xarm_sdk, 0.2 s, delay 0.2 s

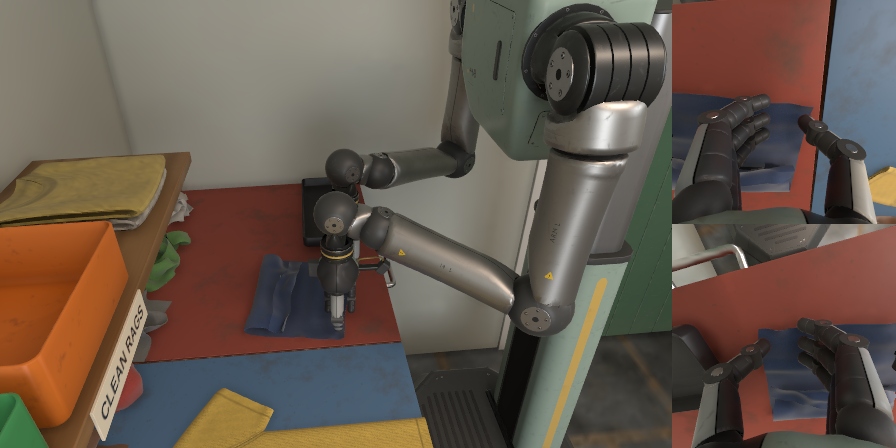R 373 -61 833, 0 1 -100, 14 99 1, 31, tips 0 -25 145, 23 24 147, 0 24 147, -23 24 147. L 401 110 834, 0 -1 -100, 13 99 -1, 32, tips 0 26 145, 23 -24 147, 0 -24 147, -23 -24 147. Base. Camera 444 830 1511, -5 -84 -54, -100 7 -3
right.set_servo_cartesian([372.7, -61.5, 833.3, 179.5, 0.1, 171.9])
right.set_gripper_position(209)
right.move_thumb(0.0, -25.1, 145.2)
right.move_index(23.0, 23.6, 147.1)
right.move_middle(0.0, 23.6, 146.9)
right.move_ring(-23.0, 23.6, 146.8)
left.set_servo_cartesian([401.5, 109.9, 833.8, -179.7, 0.0, 172.4])
left.set_gripper_position(213)
left.move_thumb(0.0, 25.5, 145.0)
left.move_index(23.0, -24.1, 146.5)
left.move_middle(0.0, -23.8, 146.8)
left.move_ring(-23.0, -23.9, 146.7)
base.move(0.0, 0.0, 0.0)

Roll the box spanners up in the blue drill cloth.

right.set_servo_cartesian([371.8, -61.9, 823.7, 179.1, 0.2, 171.9])
right.move_thumb(0.0, -25.3, 145.2)
right.move_index(23.0, 23.7, 147.1)
right.move_middle(0.0, 23.7, 146.9)
right.move_ring(-23.0, 23.7, 146.8)
left.set_servo_cartesian([398.5, 108.6, 823.9, -178.8, 0.2, 172.5])
left.set_gripper_position(214)
left.move_thumb(0.0, 24.8, 144.9)
left.move_index(23.0, -23.5, 146.4)
left.move_middle(0.0, -23.5, 146.7)
left.move_ring(-23.0, -23.6, 146.7)
base.move(0.1, 0.0, 0.0)
